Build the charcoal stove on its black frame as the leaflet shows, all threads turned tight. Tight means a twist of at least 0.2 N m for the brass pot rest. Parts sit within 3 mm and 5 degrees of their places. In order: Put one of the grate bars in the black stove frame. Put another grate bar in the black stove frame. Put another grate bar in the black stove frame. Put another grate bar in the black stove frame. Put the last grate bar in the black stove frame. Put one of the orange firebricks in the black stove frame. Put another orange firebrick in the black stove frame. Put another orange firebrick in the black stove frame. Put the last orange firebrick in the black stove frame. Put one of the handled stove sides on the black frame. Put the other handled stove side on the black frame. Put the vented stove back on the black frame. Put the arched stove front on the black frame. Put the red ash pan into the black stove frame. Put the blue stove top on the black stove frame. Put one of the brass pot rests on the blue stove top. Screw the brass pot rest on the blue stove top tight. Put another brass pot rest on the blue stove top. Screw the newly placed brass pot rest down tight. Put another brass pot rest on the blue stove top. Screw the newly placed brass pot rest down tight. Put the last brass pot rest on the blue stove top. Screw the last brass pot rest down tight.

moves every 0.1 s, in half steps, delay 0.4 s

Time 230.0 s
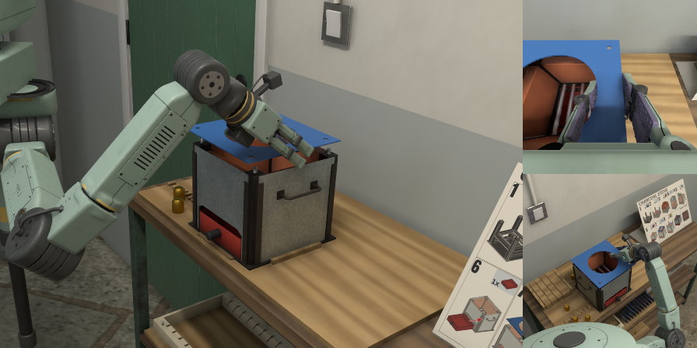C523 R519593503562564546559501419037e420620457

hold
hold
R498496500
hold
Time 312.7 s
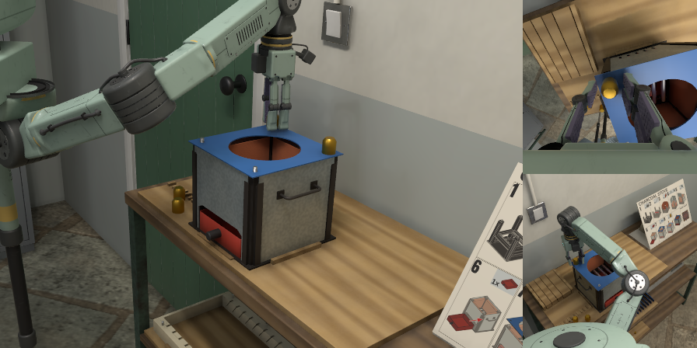C523 R510593551500600500545500411042e452568492

R500498500500390500500e502506500
R500500500500388500500e498498500
R502502500500390500500
R500500500500390500500e496494500
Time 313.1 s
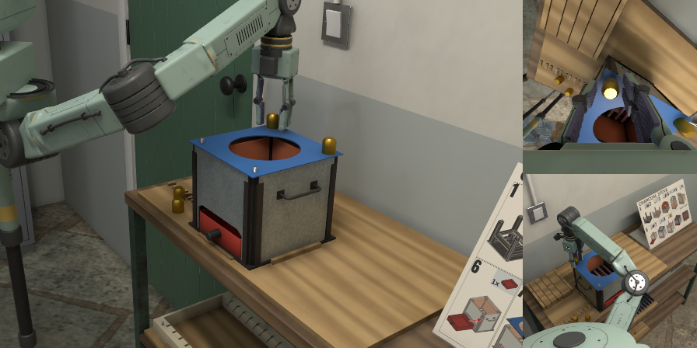C523 R510593551500600500596500471042e452568492

R500500500500388500500
R500498500500390500500e502502500
R500500500500390500500e498494500
R500502500500390500500
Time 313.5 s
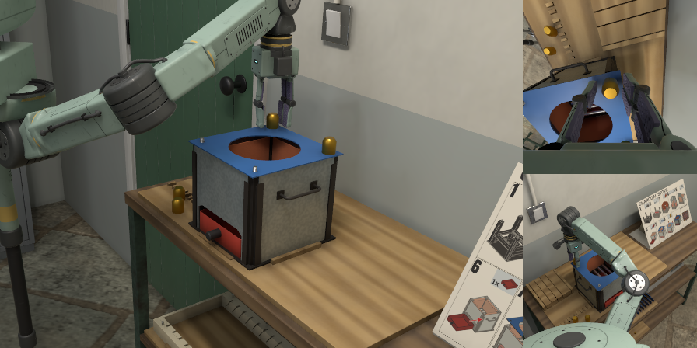C523 R510593551500600500587500550042e453569492

R500500500500388500460e504506502
R500500500500390500460
R500500500500396500460
R500500500500432500500
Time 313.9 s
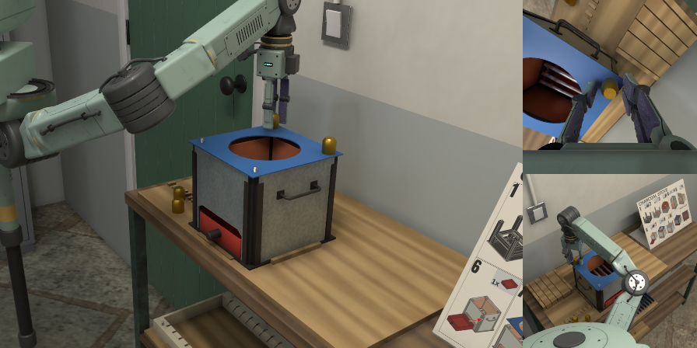C523 R510593551500600500525500597042e452568492

R502500500500474500500
R500500502
hold
hold
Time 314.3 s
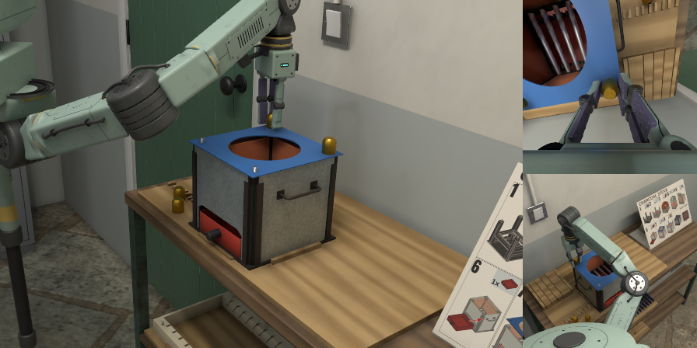C523 R510593551500600500452500588026e454571492

hold
R500500502500544500500
R500500502500590500500e486474497
R500500502500610500500
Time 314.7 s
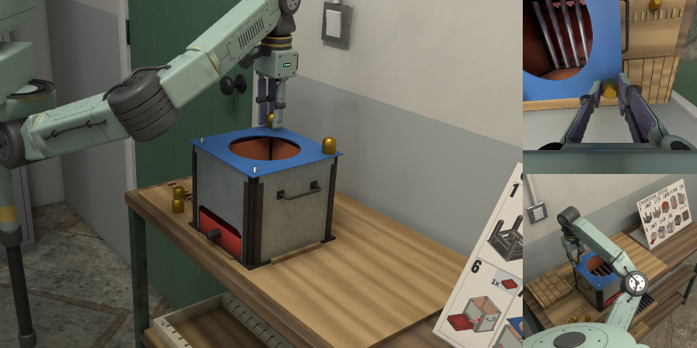C523 R510593551500600500447500585025e454572492

R500500500502612500500
R500500500502608500500
R502500500502610500500
R502500500500612500500
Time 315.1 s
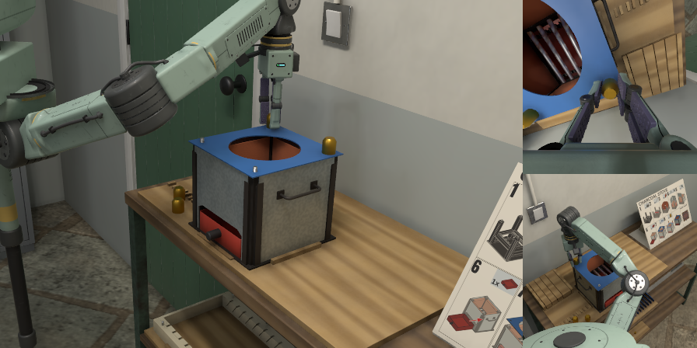C523 R510593551500600499486501599025e453569492

R502500500500614498500
R500500500500610498500e486480501
R500500498500608498500e492490499
R500500498500610498500e496500496
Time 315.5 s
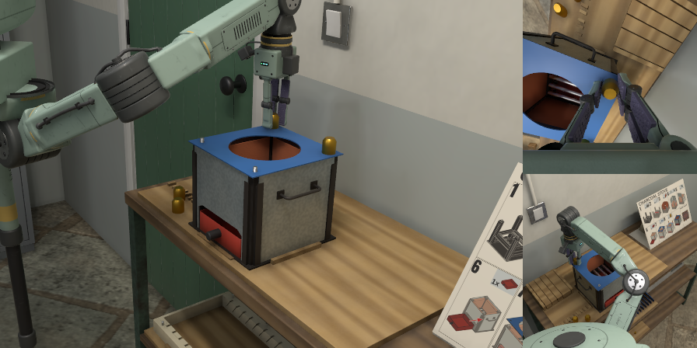C523 R510593551499600500561501579025e450564492

R500500498500612498500e498500498
R500500498500612498500e500502498
R500500498500610498500e498498496
R498500498498608498500e494492498
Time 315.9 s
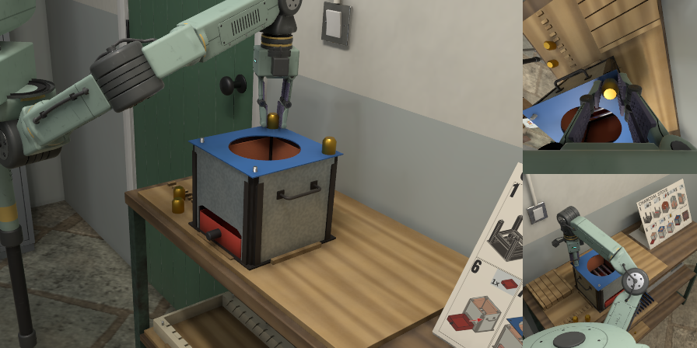C523 R510593551499600500599501512025e448560493

R498500498498610500500e498498498
R498500498498612500500e498498500
R498500498498610500500e500500500
R498500498498610500500e498498500
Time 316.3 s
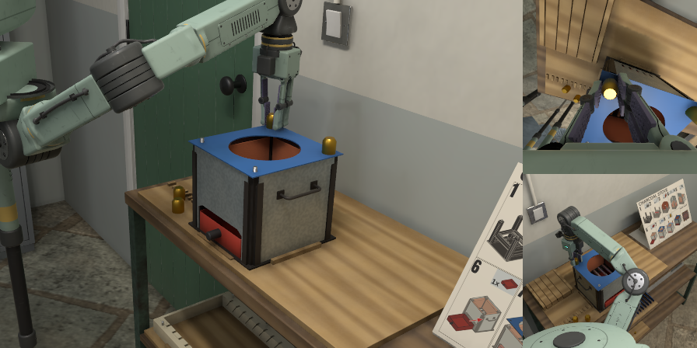C523 R510593551500600501577501436025e448560492

R496498498498608500500e500502500
R496498498498610500500e500498502
R496498500498612502500e502502502
R496498500498610502500e500496502
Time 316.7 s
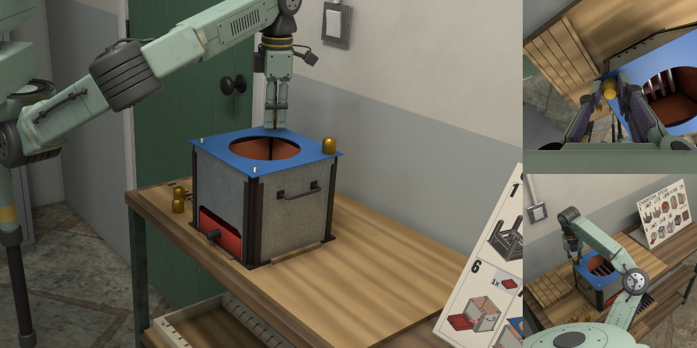C523 R510593551500600501506501400025e447559492

R496498500500608502500e502502502
R496498500500612502500e500498502
R498498500498612502500e504502504
R498498500500612500500
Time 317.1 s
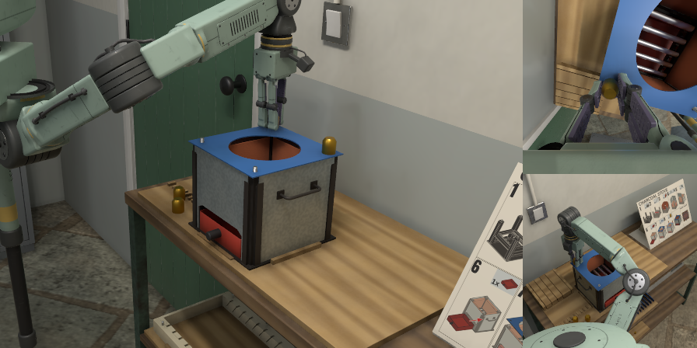C523 R510593551501600500433501426025e447560492

R498500500502606500500
R498500500500570502500
hold
R498498500500504502500
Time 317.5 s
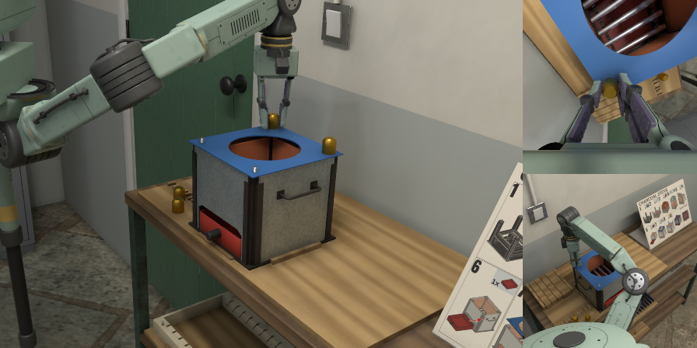C523 R510593551501600500400501495025e447560492

hold
R498498500500502502519
hold
hold
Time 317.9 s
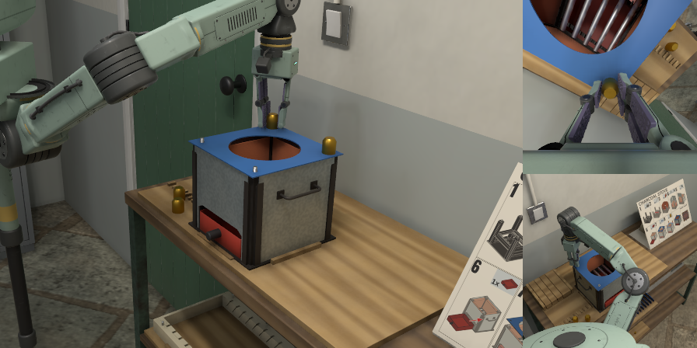C523 R510593551501600500406501535025e445556493

hold
hold
hold
hold
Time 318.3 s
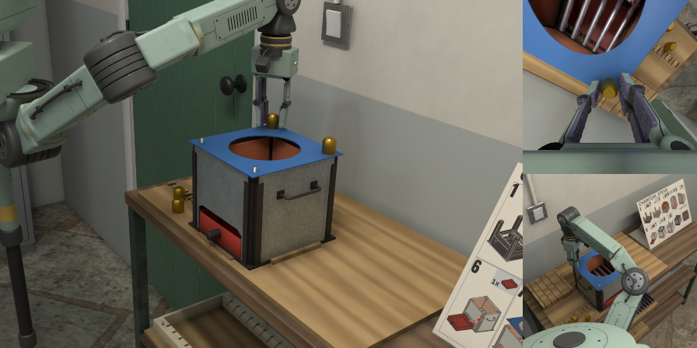C523 R510593551500600500407500536036e445556493

hold
R500474500
R500448500500498500500
R494434500500496498500e497482518
R488444499500492498497e497490508
R474466496502482496500
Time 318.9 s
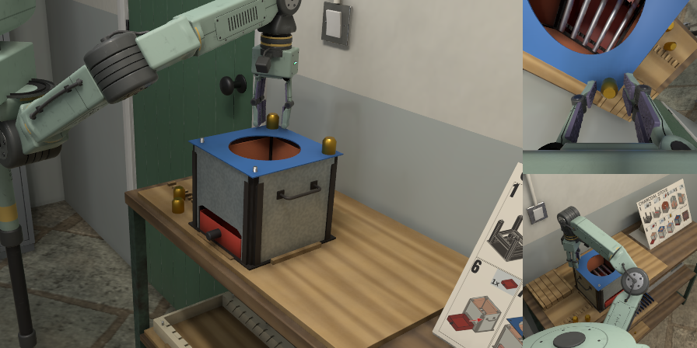C523 R510593551500600500407500536044e445556493

R459486493504474494500
R449504491504468494500
R445510494504464494500
R450516495504462494500
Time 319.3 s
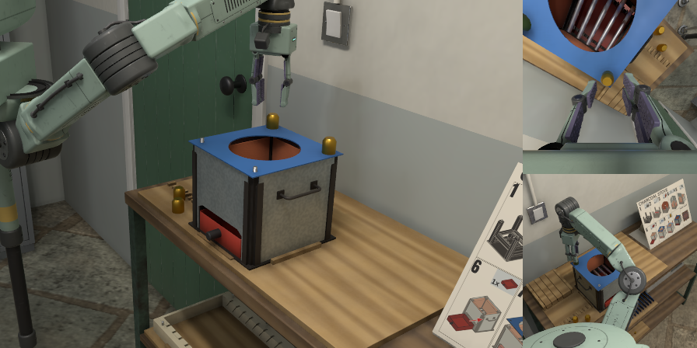C523 R508581551501600500405501531041e445553496

R449518493502462496500
R454518495502462496500
R456518497500460496500
R460518497500462496500e494532472
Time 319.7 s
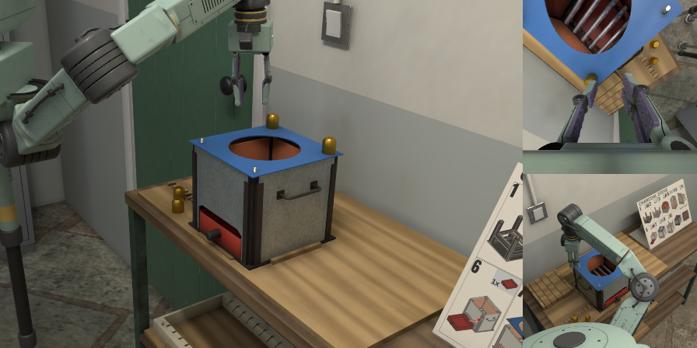C523 R498581550506600504400506507041e438554487

R462518497498462496500e498534476
R470516496498462498500
R474514500496462500500
R476512500496462500500
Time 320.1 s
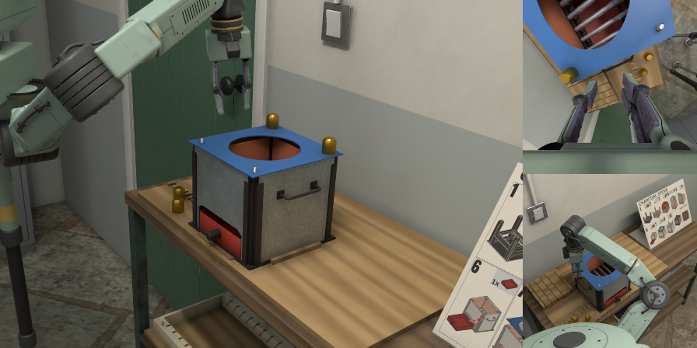C523 R488585549509599506403510479041e434559478

R476514500496462500500
R478514499496462500500
R480514499494462500500e498506494
R480514499494462500500e488492495
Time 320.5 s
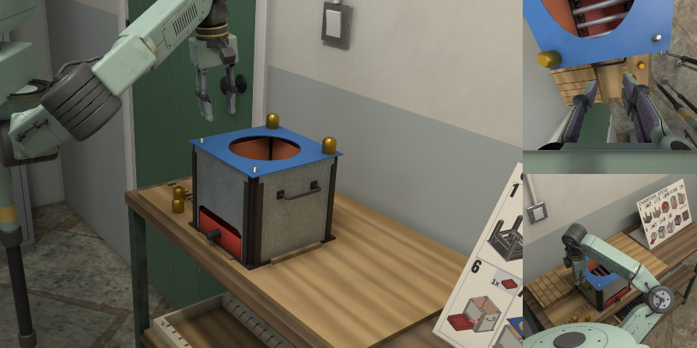C523 R481588548509599507412511453041e434566474

R480516497494464502500
R478518495494462502500e495508492
R476520496496460502500e483498489
R471522492496462502500e481504485
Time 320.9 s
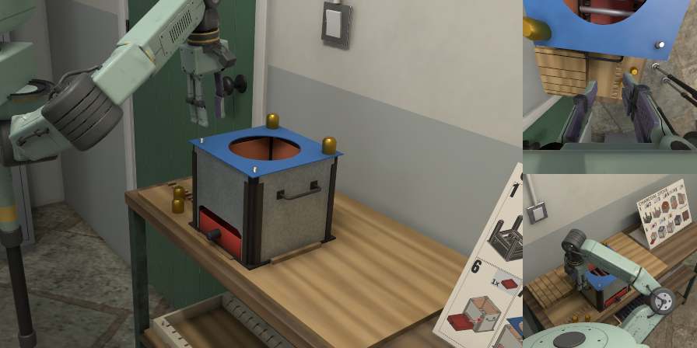C523 R477591548508600506429509430041e434569472

R471522492496464500500e491518485
R482516495498478500500
hold
hold
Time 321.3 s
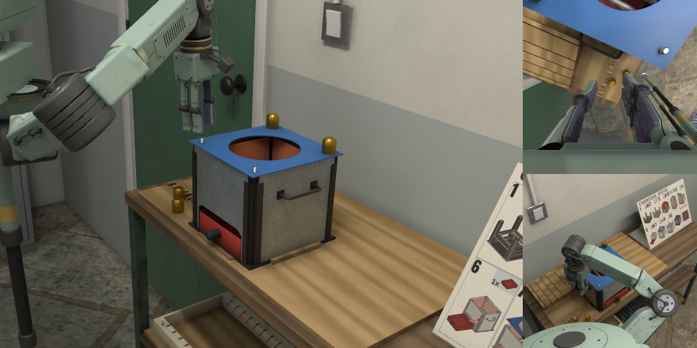C523 R472595547505600504451506413041e432569471

R500500500500500500500
R498502498500496500500
R488512495500484500500e479492491
R475524492498470500500e473498484
R467528488496464500500e475508482
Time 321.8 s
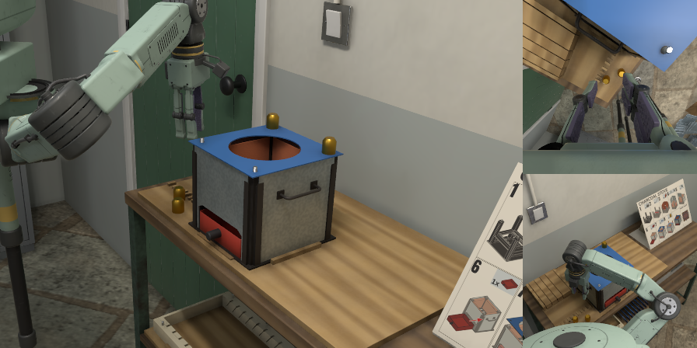C523 R469598546505600503463505407041e430571469

R467530488498462500500e471508480
R469530488498462500500e475514480
R471528490498462500500e475510482
R475530490498460500500e475508486
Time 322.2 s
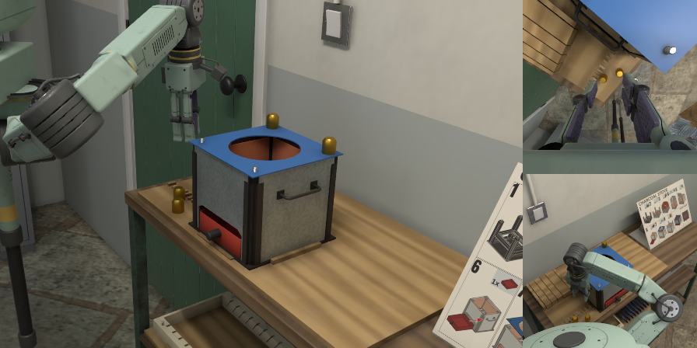C523 R466600545505600503474504404041e427571467

R479528489498462500500e483514487
R483524491498462502500e491518489
R490522495498462502500e487504493
R496520496498462502500e494504496
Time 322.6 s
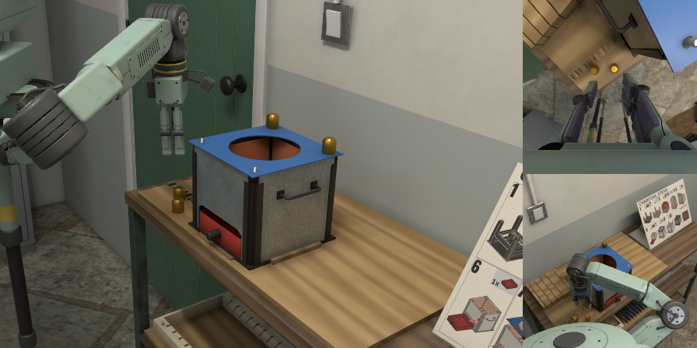C523 R459607543504600502502502400041e422573463

R500518498498462500500e504514496
R504518498498460500500e500504498
R508518499498462502500e500496500
R512516499498462502500
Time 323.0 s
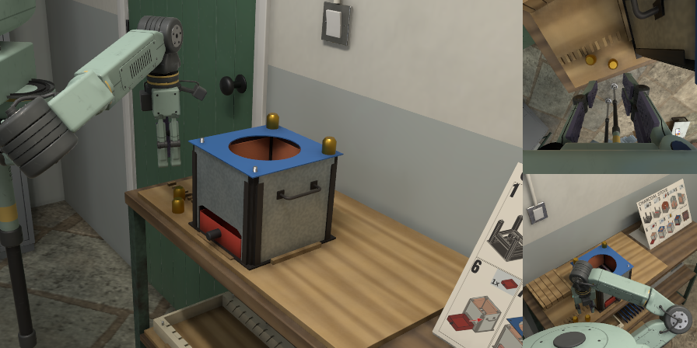C523 R456612541503600502529501404041e419576461

R514518501498462502500
R516524503498464502500e514510503
R516528503498468500500e504494504
R512530501498478500500e500496500
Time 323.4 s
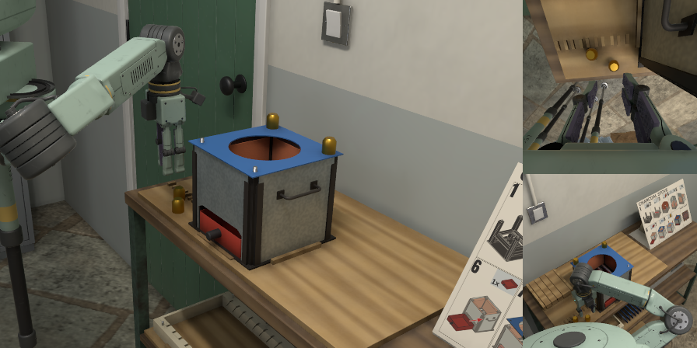C523 R457616541502600501555500417041e419576460

R508528501500488500500
R504520500
hold
hold
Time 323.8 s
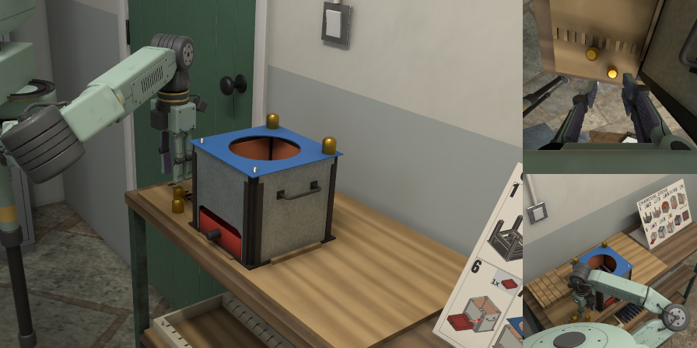C523 R460621541500600500575500434041e422578461

R500498500500500500500
hold
hold
hold
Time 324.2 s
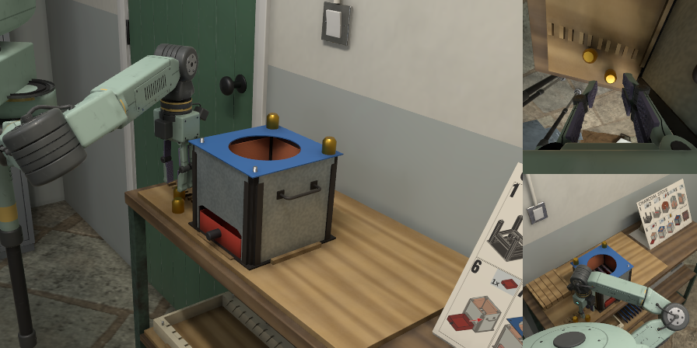C523 R461625541500600500578500438041e422580461

R500522500
R500544500
R500556498
R500552498
R500542500
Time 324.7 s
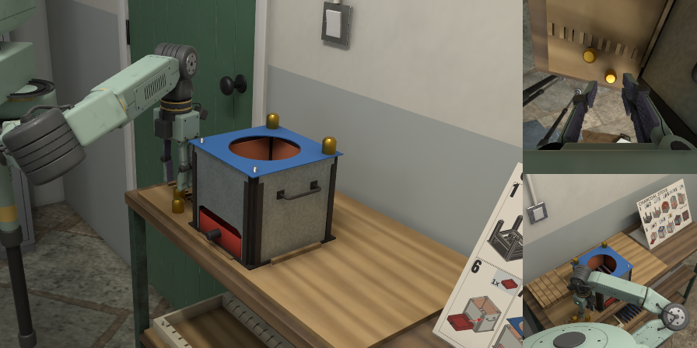C523 R461625541500600500578500438041e422579461

R500530500
R500516500
hold
hold
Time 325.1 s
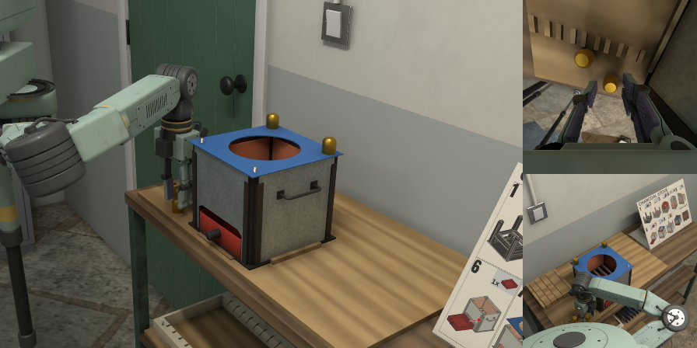C523 R461636541500600500578500438041e423584460

R500500500500500500460
hold
hold
hold
hold
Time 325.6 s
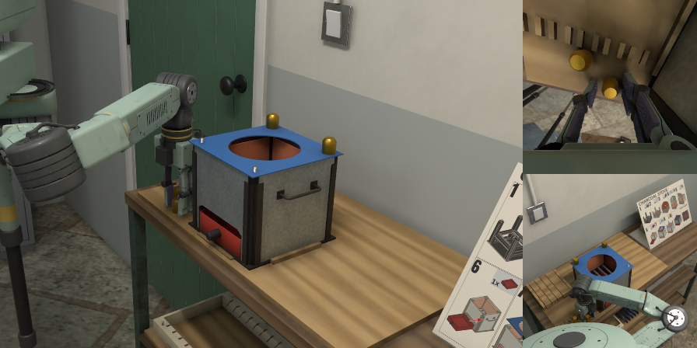C523 R461639541500600500578500438041e423586459

hold
hold
hold
hold
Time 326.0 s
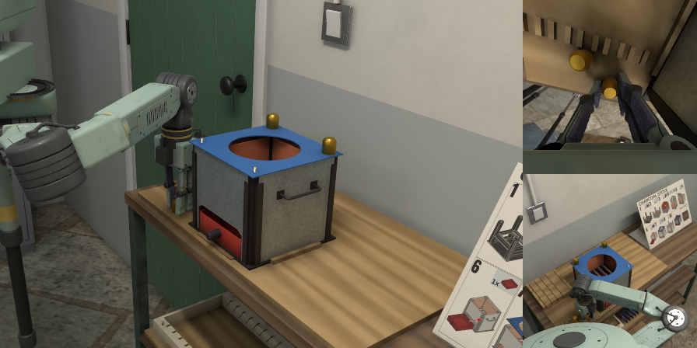C523 R461639541500600500578500438026e423586459

hold
R500470500
R502440500
R500410504500494498500
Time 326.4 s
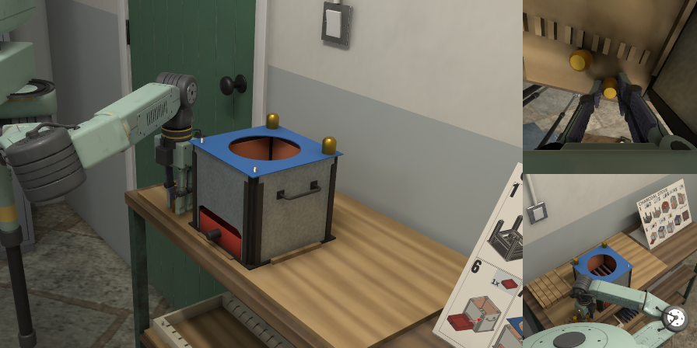C523 R461639541500600500578500438025e423586459

R501394508500486498500
R501388510500476500500
R505388512500468500500
R508394505500462498500
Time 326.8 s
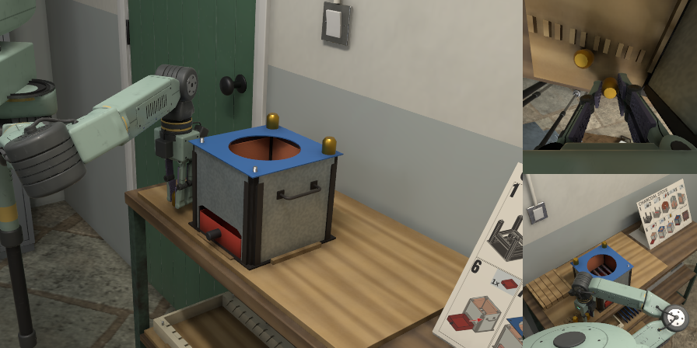C523 R461633541500600500578500438025e422583460

R514402497500462498500e499454520
R523410482498460500500e495458516
R534418466498460500500e491464513
R547438449498460498500e490480505
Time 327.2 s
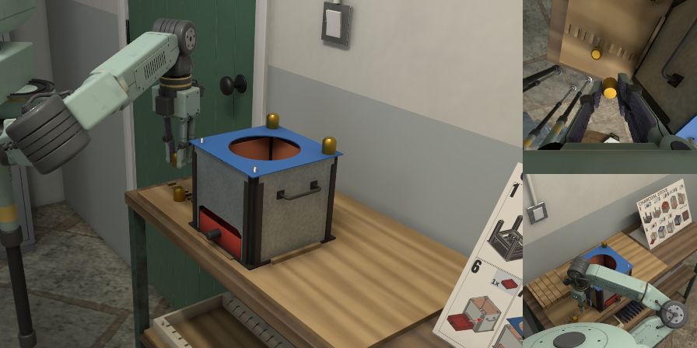C523 R461610543501600501587499451025e424574464

R558452436498460498500e484484499
R567472427500460498500e486492497
R575492423500462496500e484494495
R579510423500462494500e497512492
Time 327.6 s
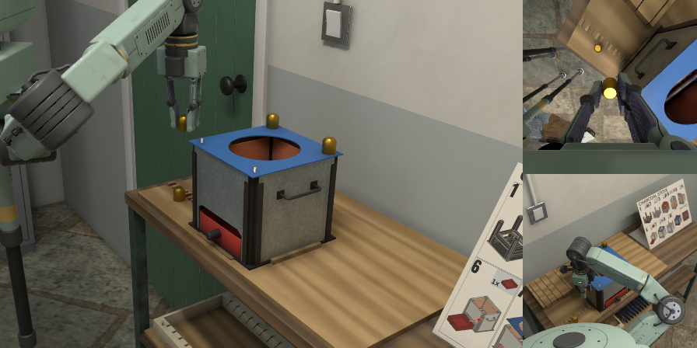C523 R466591539502600501598498478025e424567467

R579518423500462494500e502514494
R579518419498460494500e504510498
R572510415498460496500e512512499
R564494408496460498500e513498507
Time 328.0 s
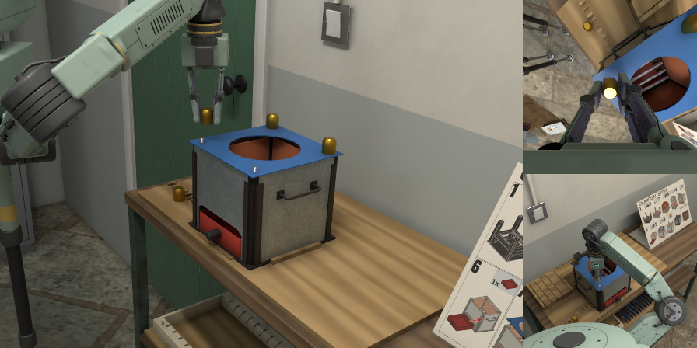C523 R480584525503600502600497507025e421564467

R550484406494464502500e509480515
R536478413494468504500e511482517
R522482432494474504500e511484515
R509500459494482502500e502492506
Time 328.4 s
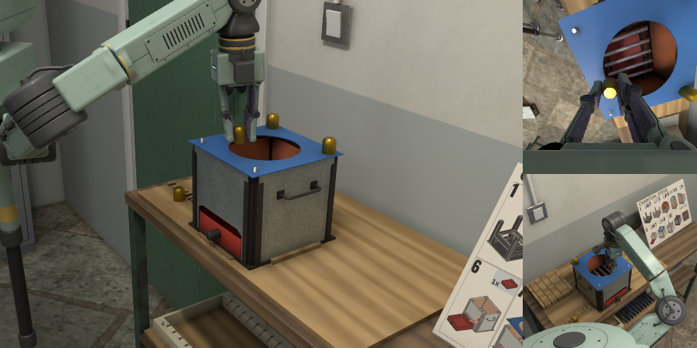C523 R496587508505600503593495535025e423567466

R501514482496490502500e496502498
R498514496
hold
hold
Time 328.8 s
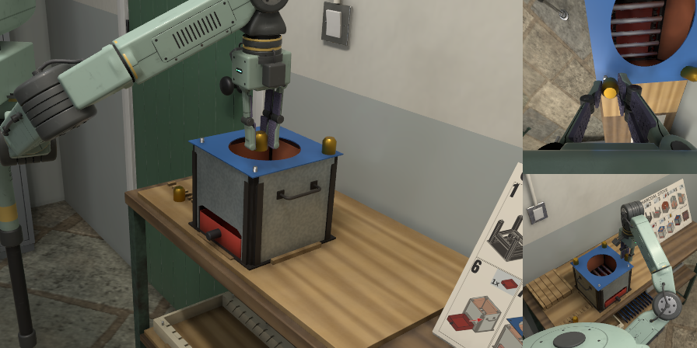C523 R503583490501600502583498556025e425564469

hold
hold
hold
R500500500
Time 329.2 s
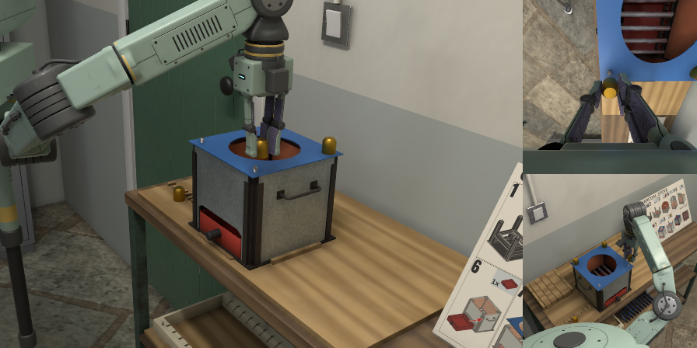C523 R503585488500600500580500559025e425564469

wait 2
R492512507
R487524513500498500500
R491526511
R496522506
R498520502
R500518500
hold
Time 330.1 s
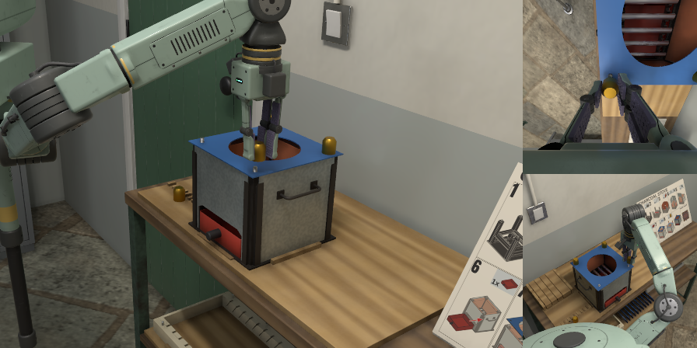C523 R502588489500600500580500560025e424566468

hold
R502504500500544500500
R502506500500588500500
R502506500500606500500
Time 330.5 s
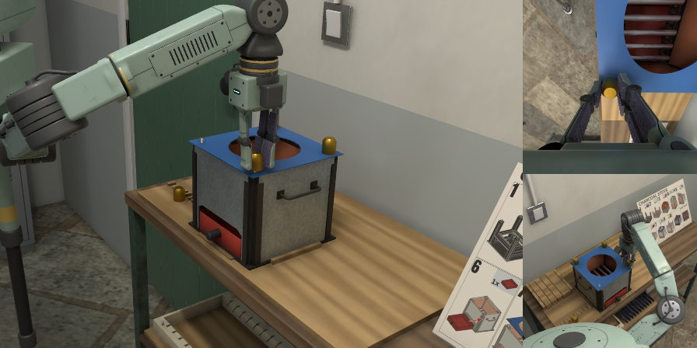C523 R501592490500600500580500560025e423568466

R502506500500610500500
R502506500500608500500
R502504500500610500500
R502504498500610500500
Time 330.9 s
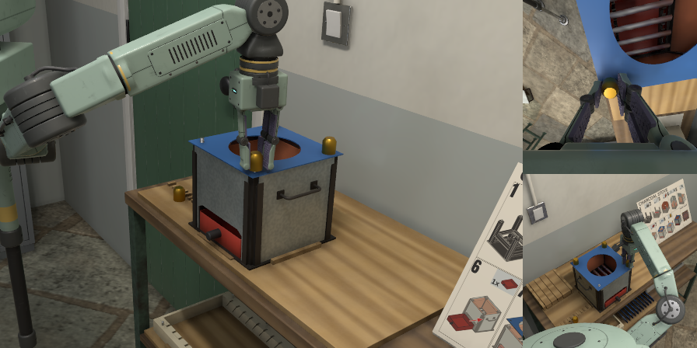C523 R501592490500600500594500534025e422566466

R502504498500608500500e492490503
R502504498500610500500e496498498
R502504500500610500500e500504496
R502506498500610500500e500502498
